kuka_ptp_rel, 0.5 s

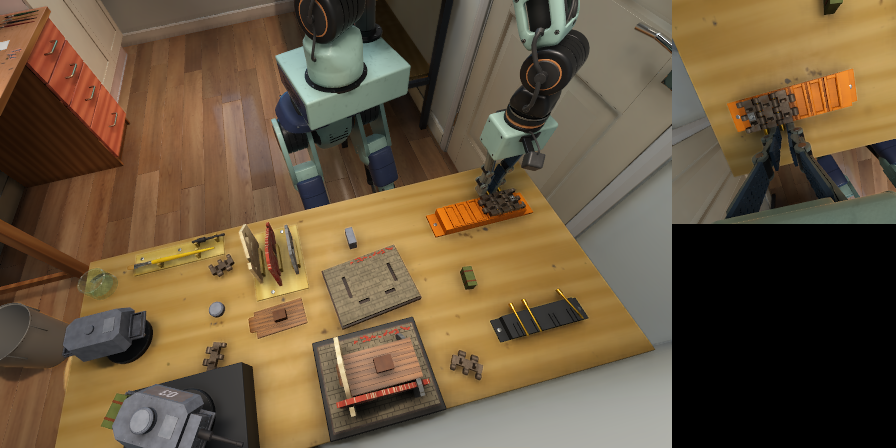R joints -27 29 -3 118 2 33 35, 413 178 48, 0 0 -100, -20 -98 0, 13. Torso joints 350. Base. Camera 677 -258 619, -49 15 -86, 42 90 -8

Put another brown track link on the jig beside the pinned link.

PTP_REL {A1 0.35, A2 -2.15, A3 -0.54, A4 -0.90, A5 -0.19, A6 2.97, A7 0.08}
